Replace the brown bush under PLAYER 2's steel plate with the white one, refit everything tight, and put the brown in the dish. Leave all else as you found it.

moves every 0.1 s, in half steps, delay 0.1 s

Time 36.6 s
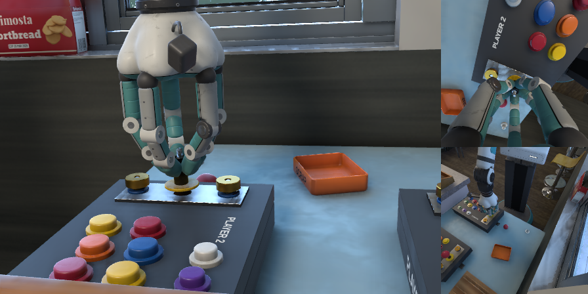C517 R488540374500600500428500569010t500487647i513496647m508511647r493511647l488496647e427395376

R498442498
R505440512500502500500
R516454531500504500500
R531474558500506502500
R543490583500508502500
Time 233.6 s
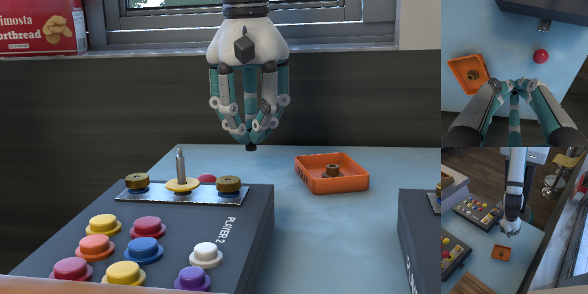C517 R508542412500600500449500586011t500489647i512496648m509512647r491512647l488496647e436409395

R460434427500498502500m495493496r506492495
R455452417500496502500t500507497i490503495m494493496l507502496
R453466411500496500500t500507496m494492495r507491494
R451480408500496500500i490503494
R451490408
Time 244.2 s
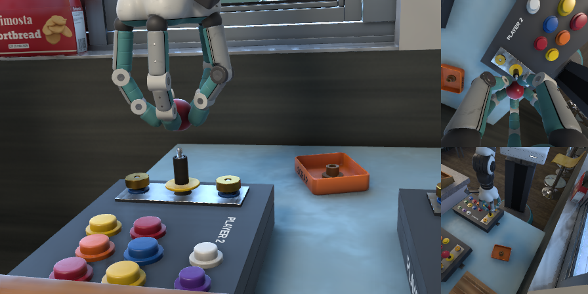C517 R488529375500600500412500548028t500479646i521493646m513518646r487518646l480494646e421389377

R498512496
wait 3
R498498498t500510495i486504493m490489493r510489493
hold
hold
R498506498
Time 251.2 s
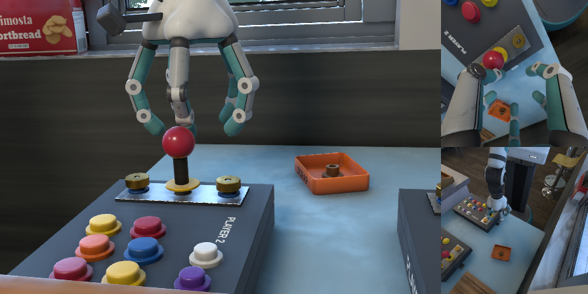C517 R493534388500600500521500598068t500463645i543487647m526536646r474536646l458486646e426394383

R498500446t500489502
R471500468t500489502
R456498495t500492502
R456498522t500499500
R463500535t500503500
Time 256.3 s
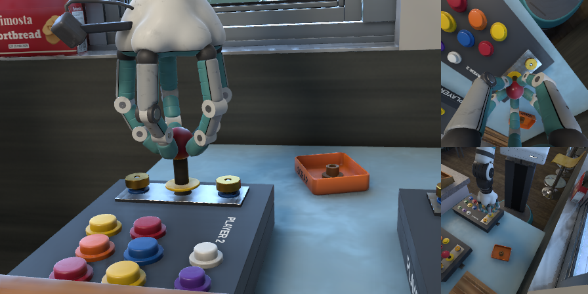C517 R488536374500600500548500588026t500480646i520493646m512518646r488517646l480494646e425393376

R498496498500586500500
R498496498500588500500
R498496498500588500500
R498496500500586500500
R498496500500586500500i467512475l533508476
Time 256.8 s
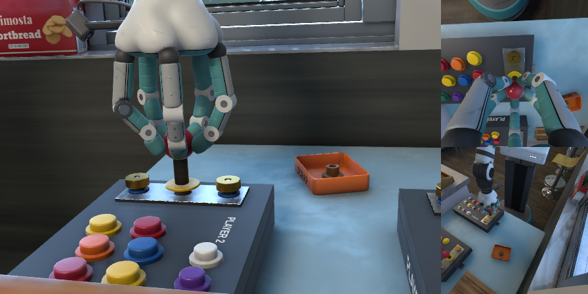C517 R488536374500600500596500527026t500480646i520493646m513518646r488517646l480494646e425393376

R498496498500588500500
R500496498500588500500
R500496498500586500500
R500496498500586500500
R500496498500588500500i467513475r519472477
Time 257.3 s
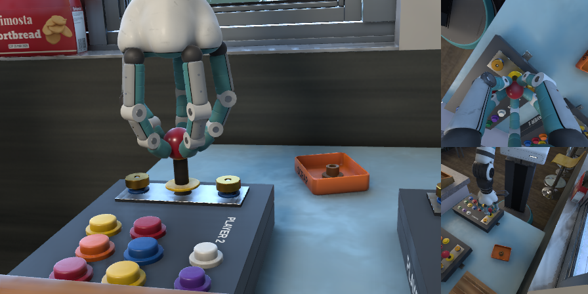C517 R488536374500600500590500457026t500480646i520493646m513517646r488517645l480494646e425393376

R500496498500588498500
R500496498500588498500
R500496498500580500500
R500496498500564500500
R500496498500544500500
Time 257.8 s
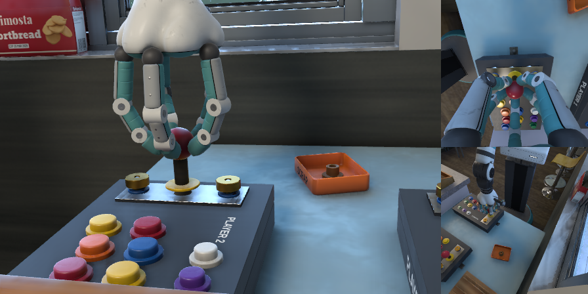C517 R488536374500600500534500406026t500480646i520492646m513517646r489518645l480494646e425393376

R500496498500522500500t500525484i468515475m478473475r516471477l533507476
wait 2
Rt500517491i477511486m484481486r511480487l523504486
Rt500504498i494503497m496495497r503495497l506501497
Rt500499500i501500500m501500500r500501500l499500500
hold
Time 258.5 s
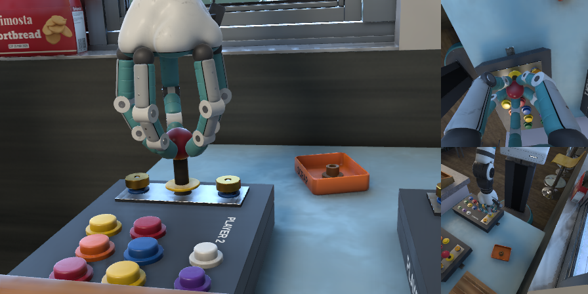C517 R488536374500600500515500401026t500479646i520491646m515517646r490518646l480495646e425393376

Rm500500499r500500499
Rt500500499i500501499m500501499r500500499l500500499
Rt500497499i503500499m501503499r498502499l498499499
Rt500492499i508499499m503507500r494506500l494496499
Rt500490500i510499500m504508501r492507501l491495500
Rt500493501i507499501m503506501r494504501l493496501
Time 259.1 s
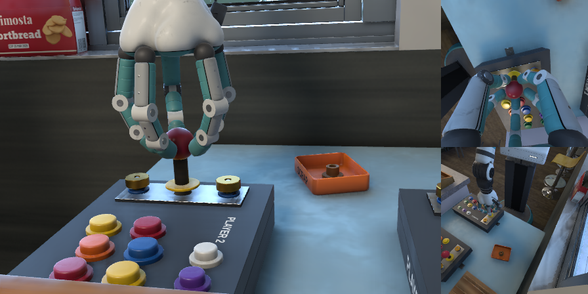C517 R488535374500600500514500401036t500474646i524490646m517520646r487522645l475493646e425393376

Rt500498501i503500501
Rm500501500l499500500
R498494498
R498482498
R498468498
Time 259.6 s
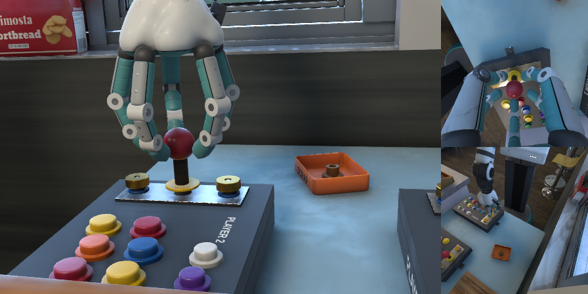C517 R488535374500600500515500401049t500468647i531490647m519526647r481526646l469490646e424393376

R498446498
R496430500
R494418504
R493422509
R491444513
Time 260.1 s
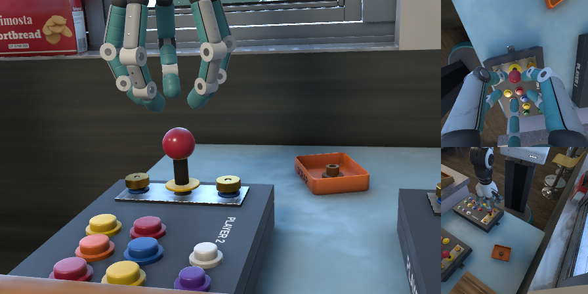C517 R487521374500600500515500401048t500468647i531490647m519526647r481526646l469490646e416385376

R491472513
R492490507
hold
hold
hold
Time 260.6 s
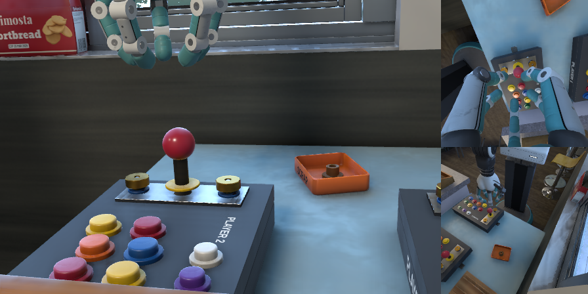C517 R486513377500600500515500401048t500468647i531490647m519526647r481526646l469490646e411381378

hold
hold
hold
hold
hold
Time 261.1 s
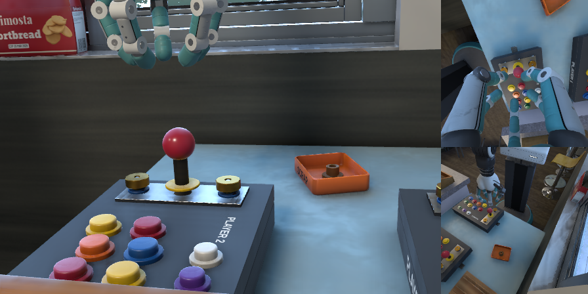C517 R486513377500600500515500401048t500468647i531490647m519526647r481526646l469490646e411381378

hold
hold
hold
hold
hold
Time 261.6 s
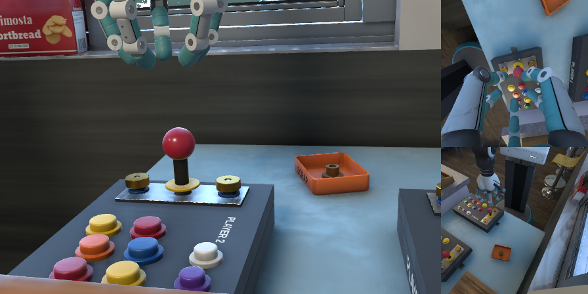C517 R486513377500600500515500401048t500468647i531490647m519526647r481526646l469490646e411381378

done
